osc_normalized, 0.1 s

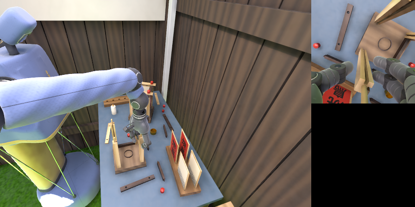R 689 -257 992, -1 2 -100, -64 77 2, 36, tips 0 -30 177, 15 28 178, -15 29 179. Base. Camera 735 -776 1626, 4 80 -60, 100 -1 5

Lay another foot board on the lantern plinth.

[0.002, -0.003, 0.034, 0.000, 0.000, 0.000, 0.54, 0.000, 0.000, 0.000, 0.000, 0.000, 0.000, 0.000, 0.000, 0.000, 0.000, 0.000, 0.000]
